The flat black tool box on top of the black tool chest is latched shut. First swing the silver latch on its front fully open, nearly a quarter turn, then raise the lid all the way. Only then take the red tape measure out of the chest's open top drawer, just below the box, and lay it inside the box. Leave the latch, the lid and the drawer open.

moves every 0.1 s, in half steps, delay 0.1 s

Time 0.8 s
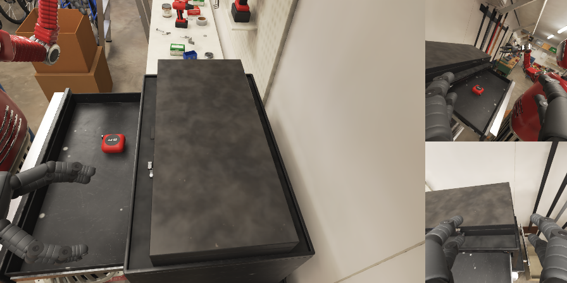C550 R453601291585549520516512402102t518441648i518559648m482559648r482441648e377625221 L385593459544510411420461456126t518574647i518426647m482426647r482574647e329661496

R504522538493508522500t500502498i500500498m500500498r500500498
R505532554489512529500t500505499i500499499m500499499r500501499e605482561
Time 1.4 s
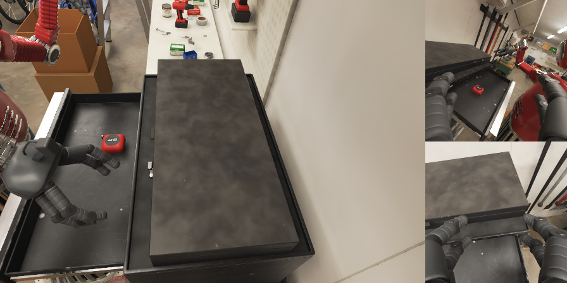C550 R454614308570571501498503400091t518446647i518552648m482552648r482448648e404619237 L385593459544510411420461456126t518574647i518426647m482426647r482574647e329661496

R501548568486518503500i500503499m500503499r500497499e553450557
R501548568486518495500e547438560
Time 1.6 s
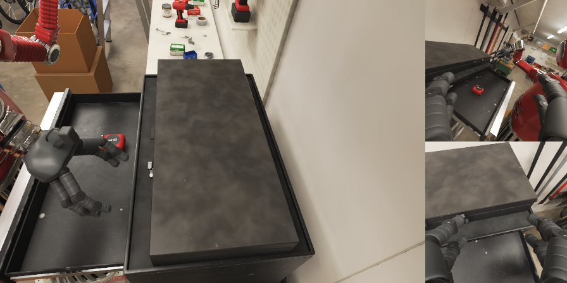C550 R455619315569572493491498400099t518442646i518557647m482557647r482443647e412614244 L385593459544510411420461456126t518574647i518426647m482426647r482574647e329661496

R501544562487516489500e539436558
R500534546489510489500e526446547
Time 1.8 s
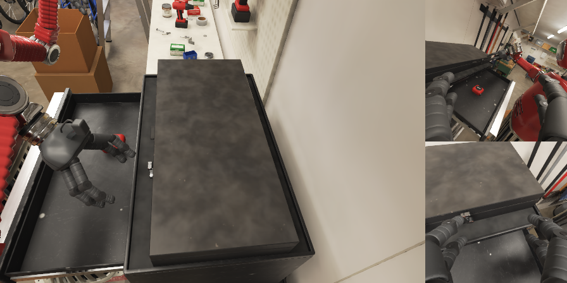C550 R455624322570570484484494401100t518442646i518558647m482558647r482442647e417608251 L385593459544510411419461456126t518574647i518426647m482426647r482574647e329661495

R499520528494506492500e516462533
R499508510
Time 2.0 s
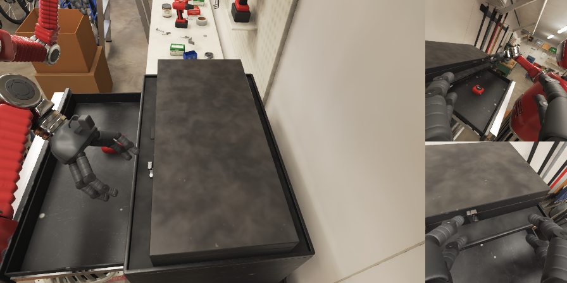C550 R455627326572566479480491402100t518442646i518558647m482558647r482442647e420602257 L385593459544510411420461456126t518574647i518426647m482426647r482574647e329661496

R498502502500500500500
hold
